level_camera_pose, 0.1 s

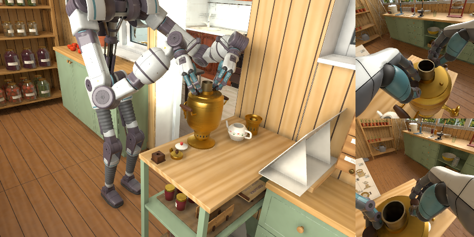R 113 400 1169, 49 87 -9, -19 0 -98, 16, tips 21 41 152, 34 76 154, 9 78 154. L 208 400 1243, -43 90 -3, -6 0 100, 16, tips 22 -39 153, 34 -75 155, 9 -77 154. Base. Camera 708, 2 43 90, 100 -5 0
R528600542549587491481500402016t500500500i500500500m500500500 L552600561457590497494500600016t500500500i500500500m500500500 B500500500

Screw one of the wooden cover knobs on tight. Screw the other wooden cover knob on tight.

R528600542549587491481500402001t503521493i498489497m499489496 L552600561457590497494500600001t499490497i499506498m500506498
